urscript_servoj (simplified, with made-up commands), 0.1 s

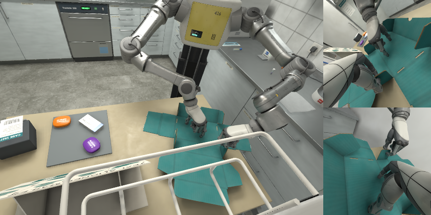R joints 61 34 -78 101 41 -50 44, 635 32 17, 1 1 -100, 69 72 1, 57, tips 10 0 133, 16 99 135, 7 47 79, -11 43 70. L joints 63 47 -63 81 99 -54 -56, 732 166 58, 20 1 -98, -3 100 0, 0, tips 19 -44 122, 20 -57 124, 7 -49 68, -11 -46 60. Torso joints 807. Base. Camera 1180 -130 686, -70 -3 -72, -16 98 12
right: servoj([1.0628, 0.5908, -1.3645, 1.7552, 0.7089, -0.8810, 0.7659])
right: rq_move(116)
right: set_thumb([0.010, 0.000, 0.133])
right: set_index([0.016, 0.099, 0.135])
right: set_middle([0.007, 0.047, 0.079])
right: set_ring([-0.011, 0.043, 0.070])
left: servoj([1.0938, 0.8166, -1.0929, 1.4154, 1.7251, -0.9346, -0.9787])
left: rq_move(255)
left: set_thumb([0.019, -0.044, 0.122])
left: set_index([0.020, -0.057, 0.124])
left: set_middle([0.007, -0.049, 0.068])
left: set_ring([-0.011, -0.046, 0.060])
set_torso([0.807])
set_base([0.000, 0.000, 0.0000])

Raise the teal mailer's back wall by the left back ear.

right: servoj([1.0418, 0.5789, -1.3766, 1.7277, 0.6958, -0.8641, 0.7611])
right: rq_move(121)
right: set_thumb([0.011, 0.002, 0.134])
right: set_index([0.017, 0.100, 0.135])
left: servoj([1.0461, 0.8893, -1.1132, 1.5907, 1.5894, -0.8088, -0.8808])
left: set_thumb([0.022, -0.069, 0.108])
left: set_index([0.025, -0.032, 0.105])
left: set_middle([0.007, -0.048, 0.068])
left: set_ring([-0.011, -0.046, 0.061])
set_torso([0.806])
set_base([0.000, 0.000, 0.0003])
